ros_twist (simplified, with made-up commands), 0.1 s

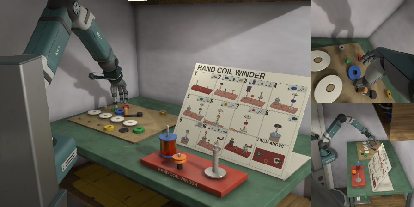R 685 -102 53, 0 0 -100, 98 -19 0, 62, tips 15 8 124, 23 86 125, 6 86 125. Base. Camera -767 -462 495, 95 13 -29, 13 -99 -4

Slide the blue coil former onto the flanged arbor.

twist: {linear: {x: 0.000, y: 0.001, z: -0.041}, angular: {x: 0.00, y: 0.00, z: 0.00}}
gripper: {position: 0.062}
thumb: {thumb_x: 0.000, thumb_y: 0.000, thumb_z: 0.000}
index: {index_x: 0.000, index_y: 0.000, index_z: 0.000}
middle: {middle_x: 0.000, middle_y: 0.000, middle_z: 0.000}
cmd_vel: {linear: {x: 0.000, y: 0.000}, angular: {z: 0.00}}
